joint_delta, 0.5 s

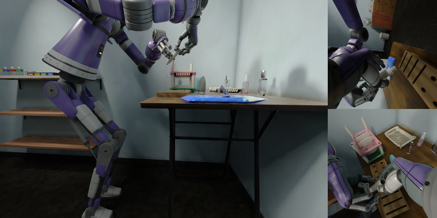R joints 84 32 -41 89 90 -98 26, 475 -78 982, -66 24 -71, 68 60 -42, 14, tips 15 30 124, 24 60 125, 6 60 125, -10 43 56. L joints 63 24 -44 125 56 -70 -58, 435 -67 954, 61 -30 -74, 40 92 -4, 40, tips 15 -19 124, 23 -74 126, 6 -74 126, -10 -40 65. Torso joints 414. Base. Camera 393 -877 806, 1 99 -16, 100 -1 0

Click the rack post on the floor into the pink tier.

R500500500500500500500486t501518494i498490497m500491496r500499501 L502504503513502492510501t500500500i500500500m500500500r500500501 B500500500
